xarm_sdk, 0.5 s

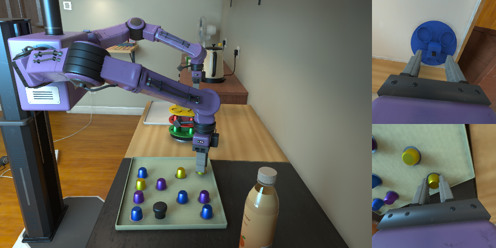R 579 -351 33, 0 0 -100, 31 95 0, 26. L 624 288 88, 0 0 -100, 7 100 0, 56. Base. Camera 457 -1099 490, 8 92 -38, 100 -7 3
right.set_servo_cartesian([578.9, -351.1, 32.8, -180.0, 0.1, 161.9])
right.set_gripper_position(238)
left.set_servo_cartesian([624.1, 288.1, 88.0, -179.8, 0.0, 175.9])
left.set_gripper_position(503)
base.move(0.0, 0.0, 0.0)

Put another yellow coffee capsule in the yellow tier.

right.set_servo_cartesian([582.9, -261.6, 112.2, -180.1, 0.2, 166.4])
right.set_gripper_position(218)
left.set_servo_cartesian([624.1, 288.4, 88.1, -179.8, 0.0, 175.9])
